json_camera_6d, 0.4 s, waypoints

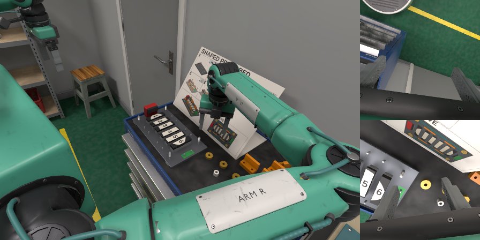R 117 28 725, -5 76 64, 97 18 -14, 71. L -442 -201 700, -5 77 64, -73 -47 50, 110. Base. Camera 593, 5 -76 -64
{"right": {"position": [0.117, 0.028, 0.725], "rotation": [0.226, -0.617, 0.754, 0.973, 0.185, -0.140], "gripper": 0.071}, "left": {"position": [-0.442, -0.201, 0.700], "rotation": [-0.686, 0.441, -0.578, -0.726, -0.467, 0.505], "gripper": 0.110}, "base": [0.000, 0.000, 0.000]}

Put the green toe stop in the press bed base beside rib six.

{"right": {"position": [0.220, 0.081, 0.669], "rotation": [-0.087, -0.644, 0.760, 0.995, -0.014, 0.101], "gripper": 0.078}, "left": {"position": [-0.442, -0.201, 0.700], "rotation": [-0.686, 0.442, -0.578, -0.726, -0.469, 0.504], "gripper": 0.110}, "base": [0.000, 0.000, 0.000]}
